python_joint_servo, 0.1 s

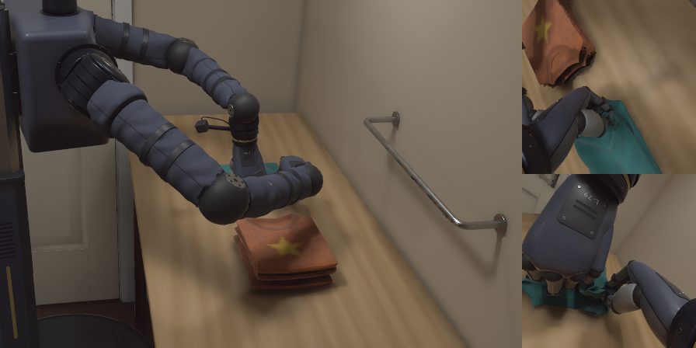R joints 49 54 -69 88 136 -38 -77, 539 -149 51, 11 48 -87, 34 80 49, 0, tips 15 38 124, 21 53 126, 4 52 127, -12 47 122, -28 49 109. L joints 75 -6 -93 79 72 -82 -11, 430 -115 47, 13 54 -83, 6 83 55, 0, tips 10 -50 120, 21 -58 126, 0 -59 127, -13 -51 122, -28 -51 109. Torso joints 661. Camera -209 -1475 864, 41 79 -46, 90 -43 7
right.servo_j([0.855, 0.936, -1.205, 1.540, 2.371, -0.655, -1.348])
right.gripper.move(0.000)
right.move_thumb(0.015, 0.038, 0.124)
right.move_index(0.021, 0.053, 0.126)
right.move_middle(0.004, 0.052, 0.127)
right.move_ring(-0.012, 0.047, 0.122)
right.move_little(-0.028, 0.049, 0.109)
left.servo_j([1.307, -0.099, -1.622, 1.385, 1.254, -1.423, -0.191])
left.gripper.move(0.000)
left.move_thumb(0.010, -0.050, 0.120)
left.move_index(0.021, -0.058, 0.126)
left.move_middle(0.000, -0.059, 0.127)
left.move_ring(-0.013, -0.051, 0.122)
left.move_little(-0.028, -0.051, 0.109)
torso.move(0.661)

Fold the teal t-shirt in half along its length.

right.servo_j([0.876, 0.886, -1.215, 1.511, 2.347, -0.675, -1.335])
right.move_thumb(0.022, 0.080, 0.098)
right.move_index(0.019, 0.026, 0.112)
right.move_middle(0.005, 0.037, 0.118)
right.move_ring(-0.012, 0.047, 0.121)
right.move_little(-0.027, 0.049, 0.109)
left.servo_j([1.306, -0.057, -1.618, 1.420, 1.248, -1.427, -0.162])
left.move_thumb(0.021, -0.080, 0.100)
left.move_index(0.020, -0.033, 0.114)
left.move_middle(0.004, -0.042, 0.119)
left.move_ring(-0.013, -0.050, 0.121)
